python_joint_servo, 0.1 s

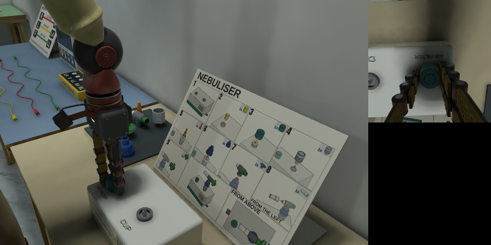R joints 3 -4 42 119 1 24 -4, 392 -16 115, 0 0 -100, 0 100 0, 33. Torso joints 249. Camera 198 -529 550, 52 70 -49, 81 -59 1
arm.servo_j([0.051, -0.076, 0.725, 2.076, 0.014, 0.411, -0.066])
arm.gripper.move(0.033)
torso.move(0.249)

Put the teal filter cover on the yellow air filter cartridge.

arm.servo_j([0.055, -0.071, 0.723, 2.071, 0.029, 0.419, -0.084])
arm.gripper.move(0.052)
